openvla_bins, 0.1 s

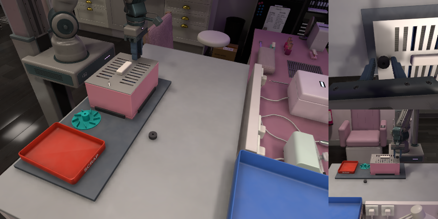R -107 -218 851, -5 76 65, -32 61 -73, 37. Base. Camera 1399, 5 -76 -65

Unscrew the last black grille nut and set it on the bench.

128 128 128 128 128 128 0 128 128 128
